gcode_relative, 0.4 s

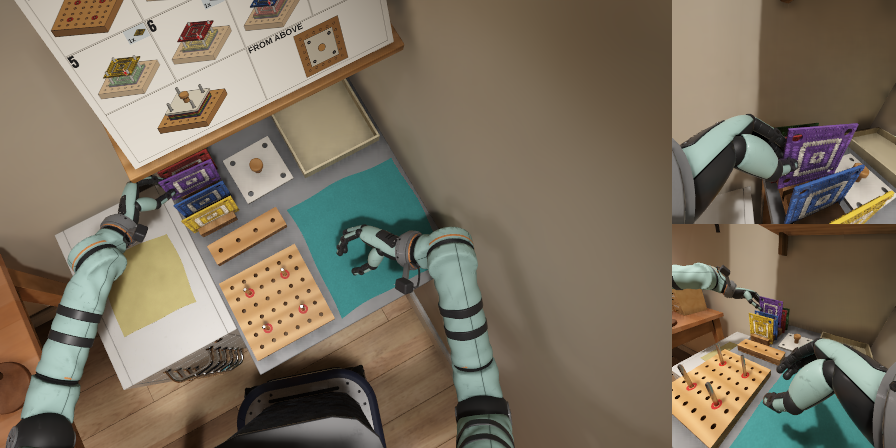R 429 -161 135, -25 59 -77, 92 39 0, 30, tips 13 18 105, 18 60 105, 4 61 105. L 631 149 112, 24 -75 -62, -95 -31 0, 0, tips 13 -33 104, 20 -45 105, 5 -45 105. Base. Camera 275 -95 1147, 22 -5 -97, -19 -98 1

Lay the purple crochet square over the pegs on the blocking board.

T1 G91 G1 X0.0 Y0.0 Z0.0 A0.0 B0.0 C0.0 S30.3
T2 G91 G1 X-13.7 Y-6.0 Z61.4 A-1.5 B4.5 C0.1 S0.0
